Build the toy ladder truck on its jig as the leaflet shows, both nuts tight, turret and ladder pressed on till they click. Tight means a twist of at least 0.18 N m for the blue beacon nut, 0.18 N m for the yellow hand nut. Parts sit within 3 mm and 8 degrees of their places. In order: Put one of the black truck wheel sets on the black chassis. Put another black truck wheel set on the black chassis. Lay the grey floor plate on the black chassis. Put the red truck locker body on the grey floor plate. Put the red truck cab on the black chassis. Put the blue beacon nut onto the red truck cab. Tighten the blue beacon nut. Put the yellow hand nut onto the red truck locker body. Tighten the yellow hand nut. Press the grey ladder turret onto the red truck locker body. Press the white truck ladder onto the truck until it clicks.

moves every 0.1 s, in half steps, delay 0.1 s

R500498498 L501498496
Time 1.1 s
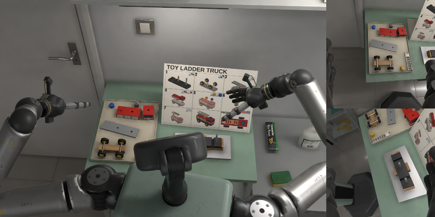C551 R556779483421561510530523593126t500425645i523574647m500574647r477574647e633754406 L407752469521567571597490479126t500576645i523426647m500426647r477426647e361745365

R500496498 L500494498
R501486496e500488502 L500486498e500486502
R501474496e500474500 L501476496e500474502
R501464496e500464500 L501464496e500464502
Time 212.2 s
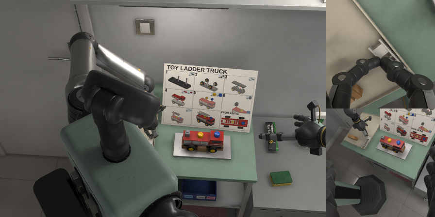C551 R584735422449561561585523547126t500425645i523574647m500574647r477574647e587710313 L475848500501600500568499427000t500507645i523409639m500493647r477409638e422725513

L494534494
L497530495
L498524497
L499514498
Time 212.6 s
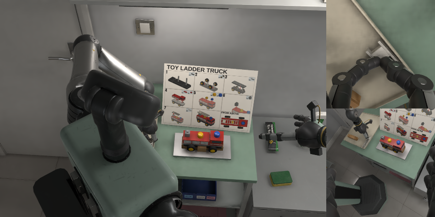C551 R584735422449561561585523547126t500425645i523574647m500574647r477574647e587710313 L474855500501600500568500427000t500507645i523409639m500493647r477409638e424728513

hold
L499504498t500490495i500499499m500516492
Lt500482490i500501500m500528483r500502501e511498503
Lt500478487i500503502m500534478r500504503
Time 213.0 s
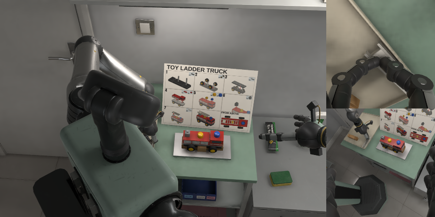C551 R584735422449561561585523547126t500425645i523574647m500574647r477574647e587710313 L474856499501600500568499427000t500506644i523409638m500494646r477409638e425728513

L497502499i500507504m500533478r500506504
L496502500i500507504r500506504
L492502503i500506504r500503502
L488502503t500478488i500506503m500533478r500502501
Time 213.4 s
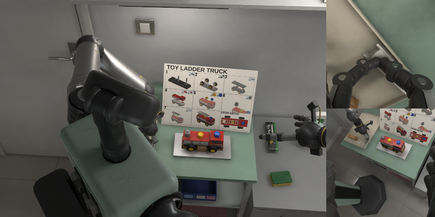C551 R584735422449561561585523547126t500425645i523574647m500574647r477574647e587710313 L474856500501600500568499427000t500505643i523416642m500495646r477415642e425728513

L483502506
L476502508i500502501
L473502510i500502501r500501501
L475502509498500501500i500502501r500502501
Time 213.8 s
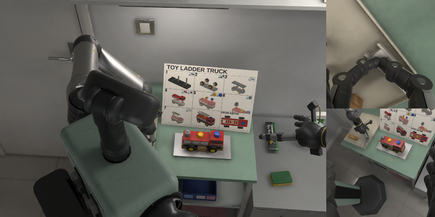C551 R584735422449561561585523547126t500425645i523574647m500574647r477574647e587710313 L471856501501600500568499427000t500505643i523420644m500494646r477416643e422727512

L479502508i500502500r500501500
L484502505i500501500r500499499
L489496505r500501500
L492488503500496500500r500503501
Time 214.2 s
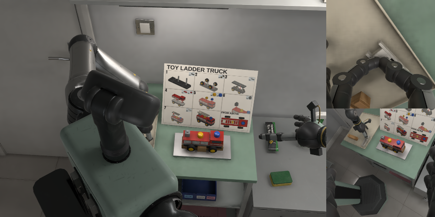C551 R584735422449561561585523547126t500425645i523574647m500574647r477574647e587710313 L468856503501600499568499427000t500505644i523422645m500494646r477417643e419727512

L497478499500484500500
L499472498500468500500i500501500r500503501
L498474501502450499500r500503501
L499478503502436499500r500502501
